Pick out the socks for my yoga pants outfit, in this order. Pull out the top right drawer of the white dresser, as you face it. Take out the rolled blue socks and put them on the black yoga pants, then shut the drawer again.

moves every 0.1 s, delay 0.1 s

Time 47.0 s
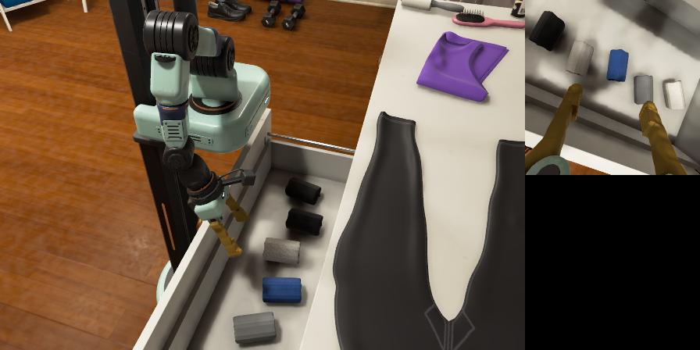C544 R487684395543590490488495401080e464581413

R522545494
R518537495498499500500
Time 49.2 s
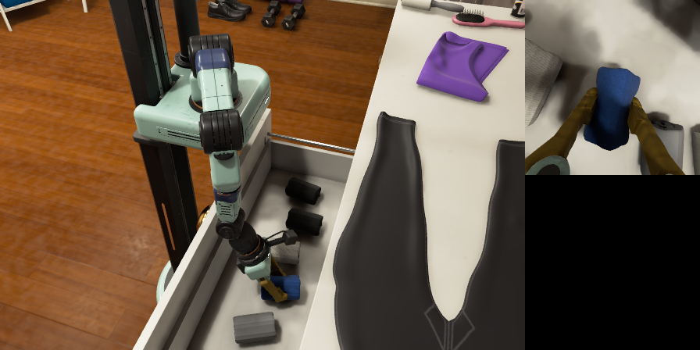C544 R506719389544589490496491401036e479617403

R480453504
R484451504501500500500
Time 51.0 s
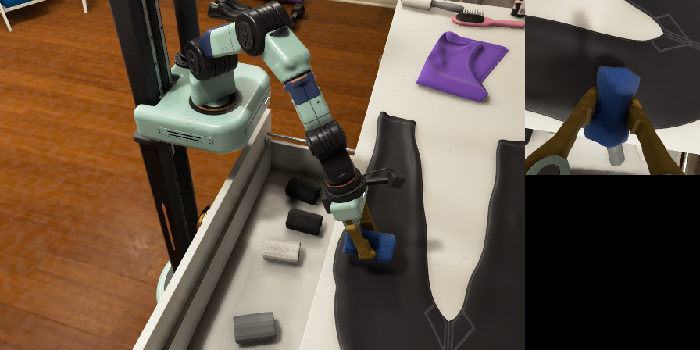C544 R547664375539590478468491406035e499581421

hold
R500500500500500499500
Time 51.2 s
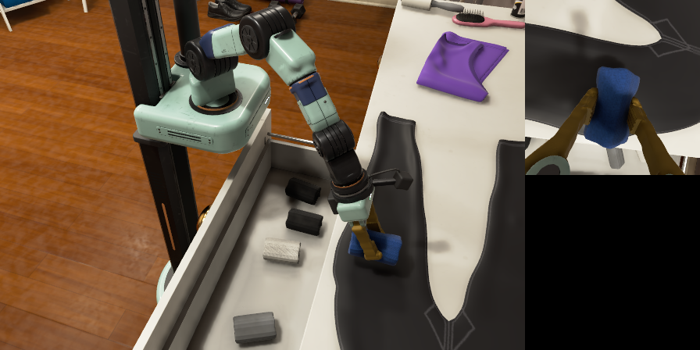C544 R549664375539589478467491406035e500582421

hold
hold
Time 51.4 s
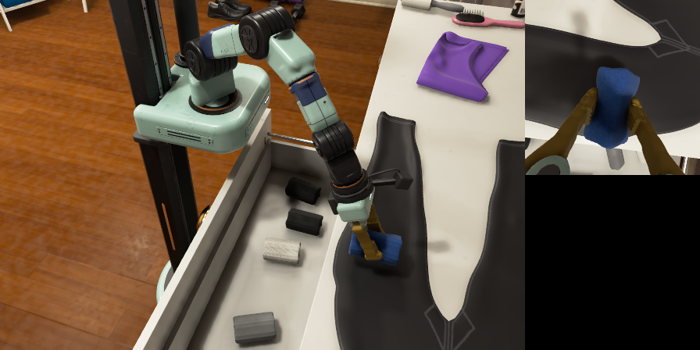C544 R549664375539589478467491406035e500582421

R502506498
R505513497
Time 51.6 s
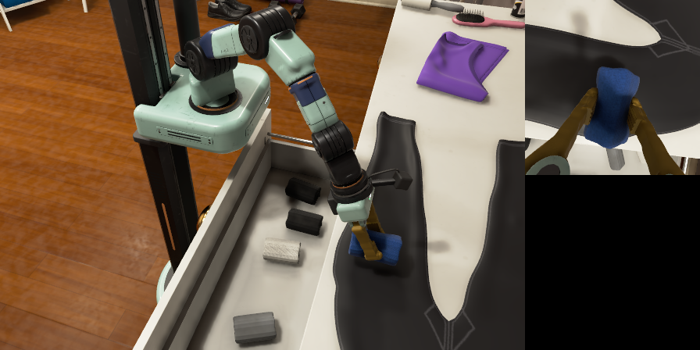C544 R549664375540589478467491406035e500582421

R506516497
R505515498500500500540
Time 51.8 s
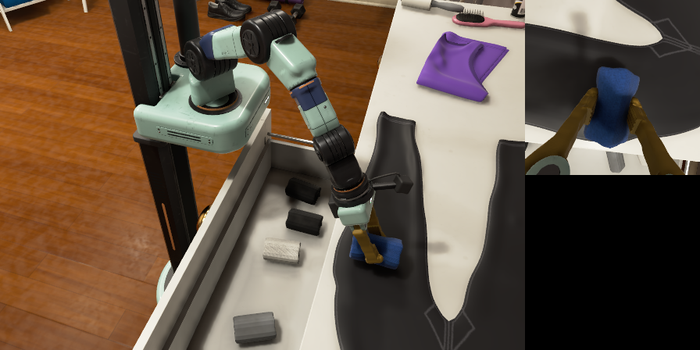C544 R549666374539589478467491406035e501584420

R503510498500500500540
R502505499500500500540
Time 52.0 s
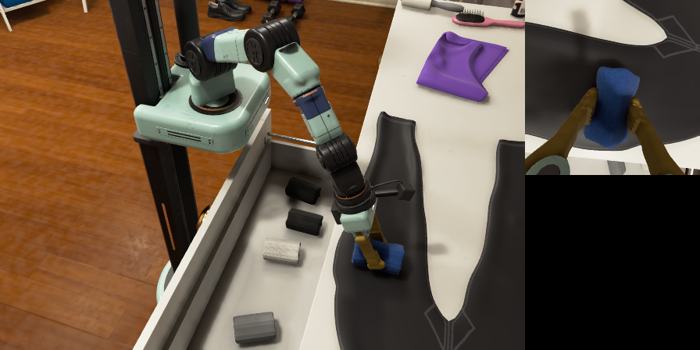C544 R551670374539589478467491406035e502587419

R501502500500500500540
R501501500500500500540
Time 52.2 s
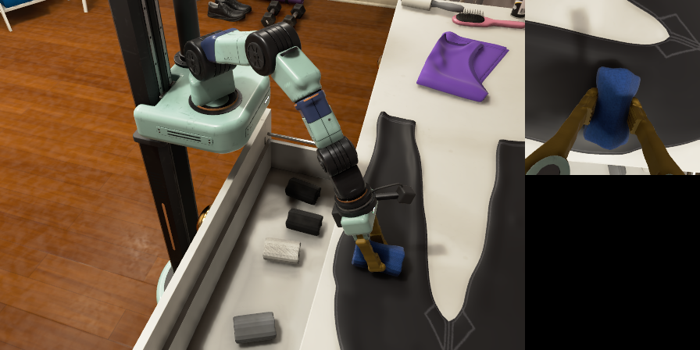C544 R551671374539589478467491406035e502588419

R501501500500500500534
hold
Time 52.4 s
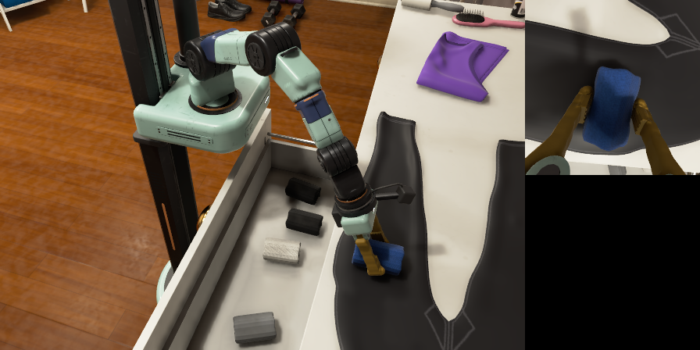C544 R551671374539589478467491406065e503588419

hold
hold
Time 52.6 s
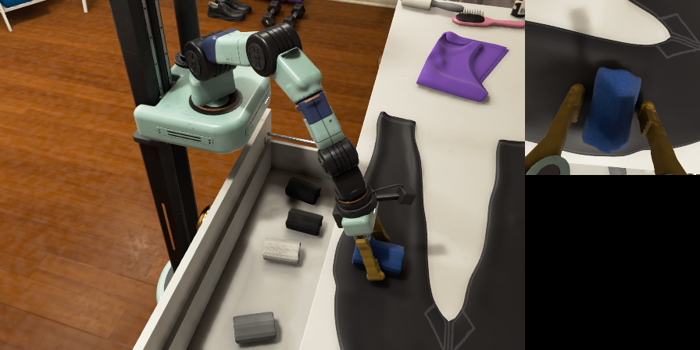C544 R551671374539589478467491406075e503588419

hold
hold
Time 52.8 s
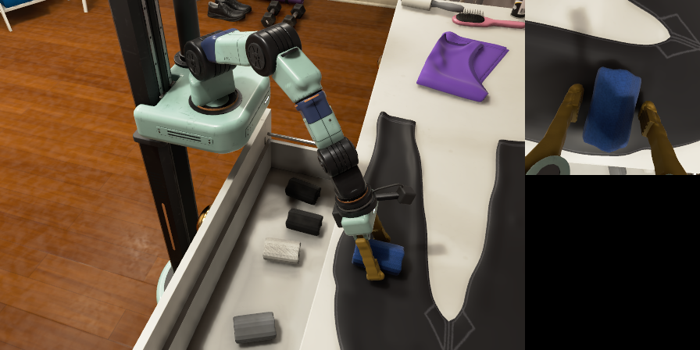C544 R551671374539589478467491406078e503588419

hold
R495489502
R489477505
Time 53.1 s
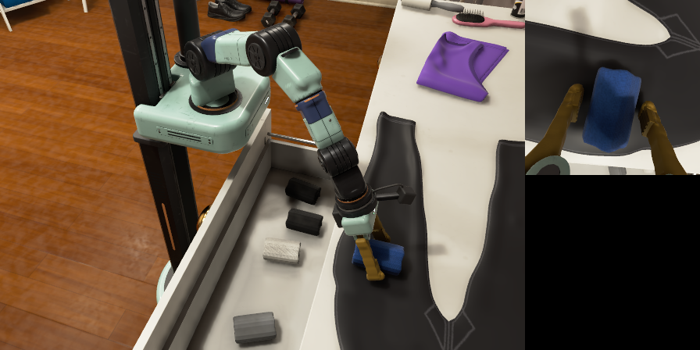C544 R551671374539589478467491406078e503588419

R479468508
R470467510500500500494
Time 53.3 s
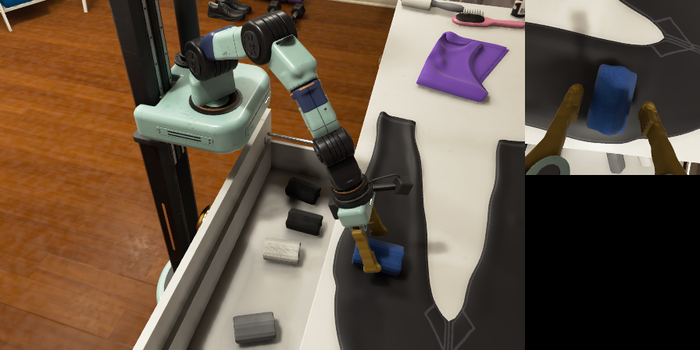C544 R548665375540589478467491406078e501584420

R458478511501500500500
R449492511502500500491
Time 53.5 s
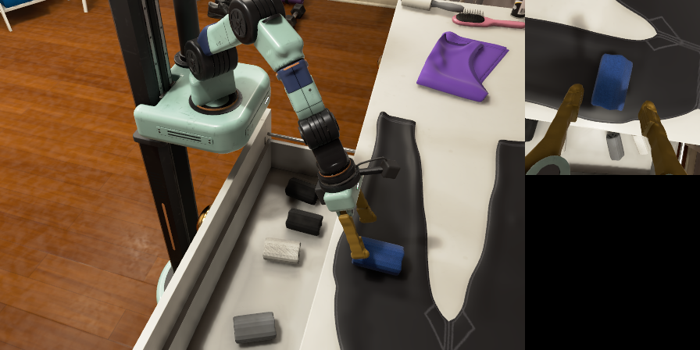C544 R541658377540589477467491406078e496576424

R445502510
R444507510502500501486
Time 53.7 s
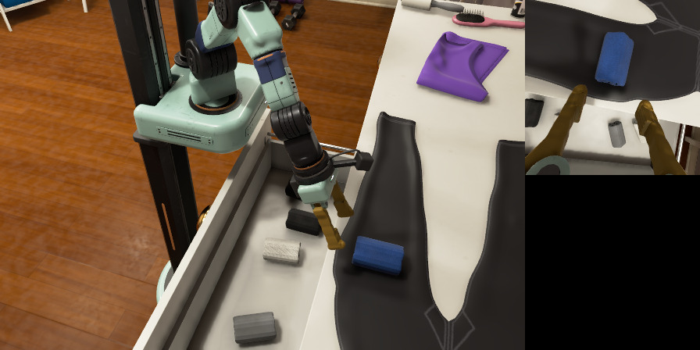C544 R530657380541589478467492406069e490571426

R444510510502500501500
R445512511503500501488
